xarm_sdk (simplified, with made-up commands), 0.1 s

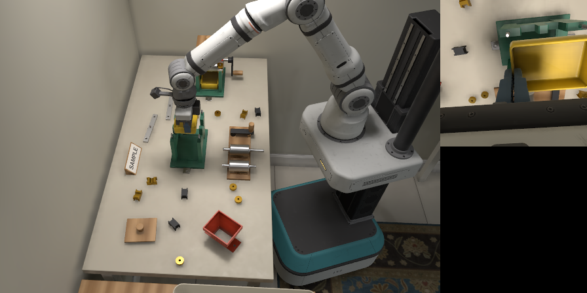R 586 -74 171, -1 0 -100, -32 -95 0, 2. Base. Camera 714 796 1142, -17 -61 -77, -96 27 -1
arm.set_servo_cartesian([585.7, -74.1, 170.7, 179.9, 0.6, -18.7])
arm.set_gripper_position(14)
base.move(0.0, 0.0, 0.0)

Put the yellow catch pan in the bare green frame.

arm.set_servo_cartesian([585.2, -73.2, 158.3, 179.8, 0.5, -18.6])
arm.set_gripper_position(2)
